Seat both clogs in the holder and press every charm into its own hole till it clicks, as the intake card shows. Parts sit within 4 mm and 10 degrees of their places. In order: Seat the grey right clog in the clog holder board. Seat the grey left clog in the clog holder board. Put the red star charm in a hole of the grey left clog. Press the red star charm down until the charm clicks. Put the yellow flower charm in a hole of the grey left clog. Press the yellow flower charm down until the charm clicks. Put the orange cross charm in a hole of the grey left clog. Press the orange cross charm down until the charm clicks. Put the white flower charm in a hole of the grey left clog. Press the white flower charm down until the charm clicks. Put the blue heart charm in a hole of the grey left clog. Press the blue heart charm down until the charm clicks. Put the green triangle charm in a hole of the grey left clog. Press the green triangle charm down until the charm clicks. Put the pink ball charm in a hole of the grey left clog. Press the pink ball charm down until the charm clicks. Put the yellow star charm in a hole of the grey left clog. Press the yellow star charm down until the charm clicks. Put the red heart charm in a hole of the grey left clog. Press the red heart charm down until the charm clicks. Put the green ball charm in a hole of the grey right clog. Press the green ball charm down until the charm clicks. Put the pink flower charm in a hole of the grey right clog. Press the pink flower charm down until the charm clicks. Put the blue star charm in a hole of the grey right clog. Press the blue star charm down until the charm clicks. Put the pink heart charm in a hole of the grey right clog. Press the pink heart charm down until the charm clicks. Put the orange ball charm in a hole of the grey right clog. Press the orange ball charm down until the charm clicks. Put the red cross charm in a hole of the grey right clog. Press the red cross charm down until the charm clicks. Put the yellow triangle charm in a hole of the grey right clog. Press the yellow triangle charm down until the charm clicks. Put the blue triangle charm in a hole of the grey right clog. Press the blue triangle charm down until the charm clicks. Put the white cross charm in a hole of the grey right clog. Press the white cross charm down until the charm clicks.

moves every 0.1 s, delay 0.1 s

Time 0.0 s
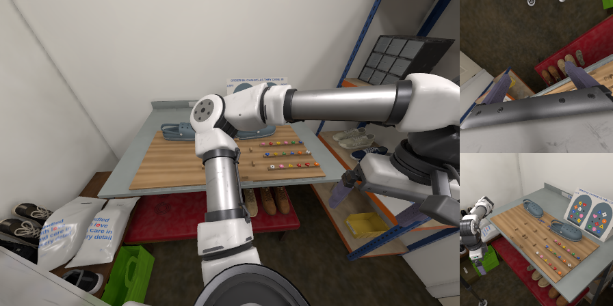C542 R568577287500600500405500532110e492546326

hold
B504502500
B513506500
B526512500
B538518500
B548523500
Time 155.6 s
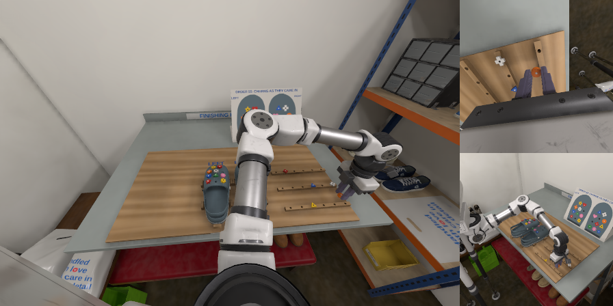C542 R603627331498600496508497400019e517557330

R450483519495500505500
R449488520495500505500
R448492521496499504500
R447494521496499504500
R447494521496500505500
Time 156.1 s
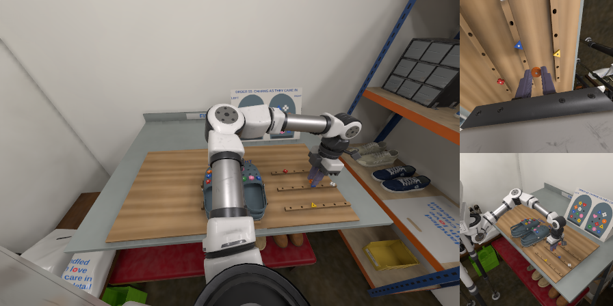C542 R577620342491599489509490401019e496553329

R448494521496500505500
R448494521496500505500
R447494521495500504500
R447494521495500504500
R449494520496499504500
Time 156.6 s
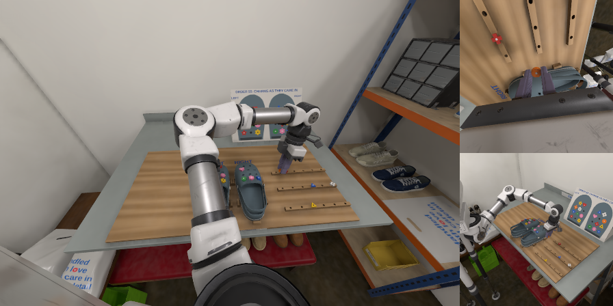C542 R549617353484597481510483402019e479552326

R453494519497499505500
R461495515497500504500
R472497511498500503500
R484498506
R494499503
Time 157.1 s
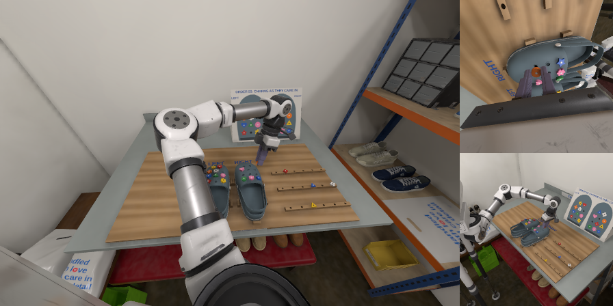C542 R529615361478595476512479403019e470552322

hold
hold
hold
hold
R499510497499500500500
R498519495
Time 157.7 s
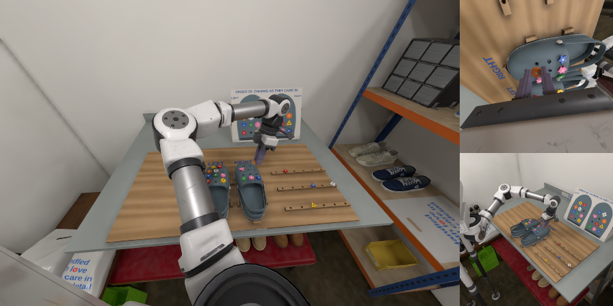C542 R528614361478595477512479403019e469552321

R497520495
R497514496
R499508498
R500504500500500499510
R500502501499500499506
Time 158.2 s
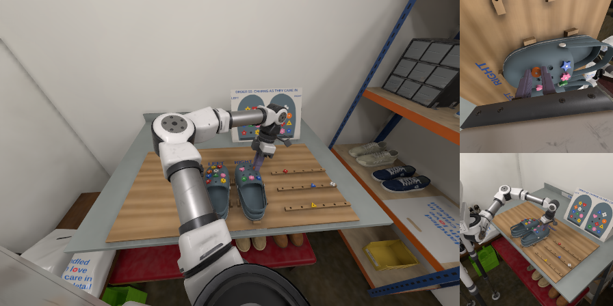C542 R527622359478594476512478403019e468555322

hold
R500501501500500500500
hold
hold
hold
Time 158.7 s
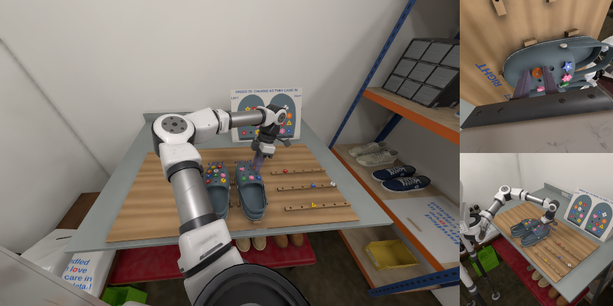C542 R527622359479594475512477403025e467556322

R501496501
R502492502
R502493501
hold
hold
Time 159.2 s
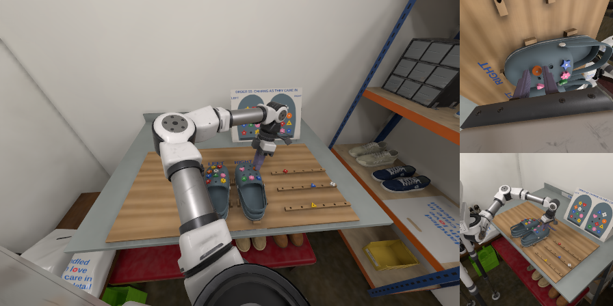C542 R528620360479594475512477403025e468555322

hold
R500500500500500500475
hold
hold
hold
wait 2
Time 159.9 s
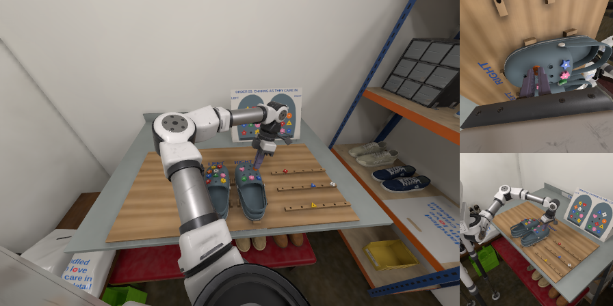C542 R528620360479594475512477403001e468555322

R499502500
R498506498
R497509497501501501500
R497512496
R497513496
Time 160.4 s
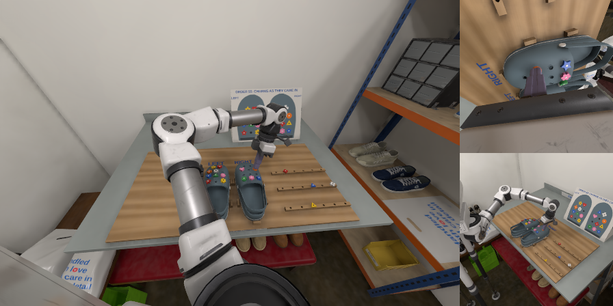C542 R527621359478595476512478403000e467555322

hold
hold
R499503499
R504493502499499499527
R517488506502500497500
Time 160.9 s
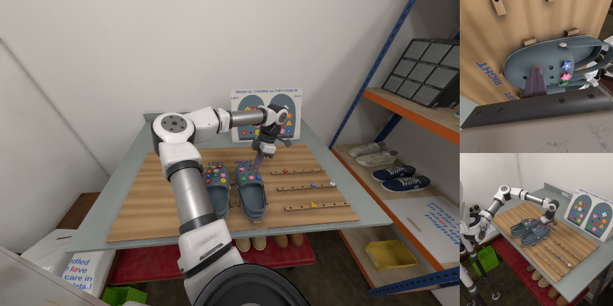C542 R527621359478595476512479403000e468555322

R532488509505500495531e516494505
R543499510507501493500e521499509
R547508511508501492500
R547517511509501491500
R545520511509500491500
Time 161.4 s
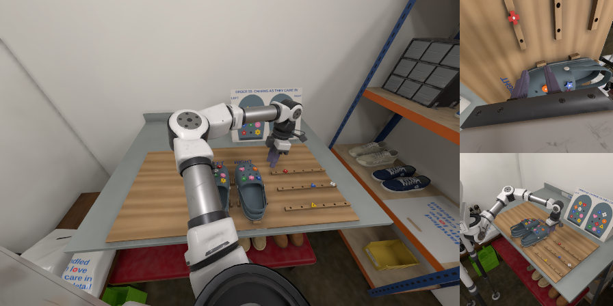C542 R546620364488598487509488401031e475554325

R541521510508500492500
R536519509507501493500
R527514506505501495500
R517509504504500497500
R508504502502500498500
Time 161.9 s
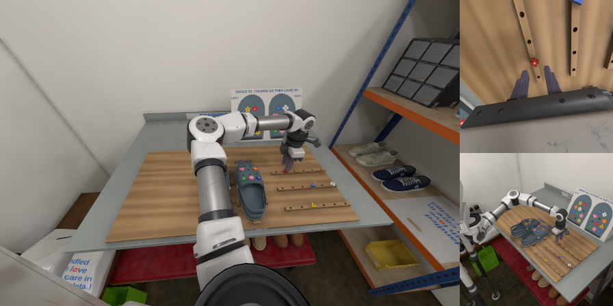C542 R564629368499600498507498400031e484561329

hold
hold
R500500500
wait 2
R500510500
R500519500
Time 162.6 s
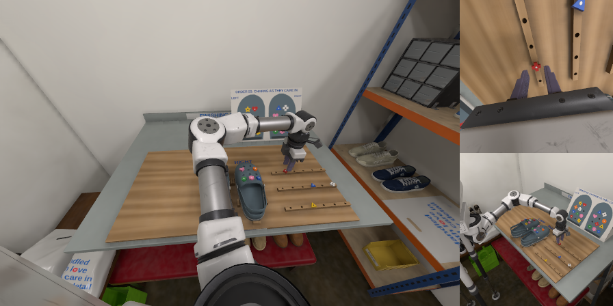C542 R566630369501600499507499400031e485561330

R500519500501500500500
R500511500
R499505500
hold
hold
